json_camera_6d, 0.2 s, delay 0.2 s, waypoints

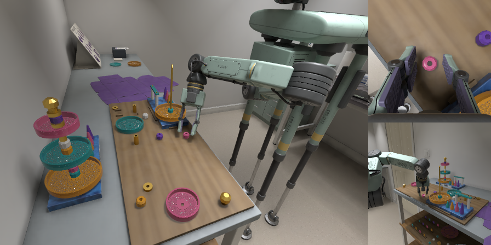R 11 25 712, -20 98 4, -96 -20 20, 40. Base. Camera 450, 7 -84 -53
{"arm": {"position": [0.011, 0.025, 0.712], "rotation": [-0.205, 0.002, -0.979, -0.958, -0.204, 0.201], "gripper": 0.040}, "base": [0.000, 0.000, 0.000]}

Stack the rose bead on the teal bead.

{"arm": {"position": [0.010, 0.033, 0.717], "rotation": [-0.201, 0.003, -0.980, -0.960, -0.202, 0.196], "gripper": 0.040}, "base": [0.000, 0.000, 0.000]}
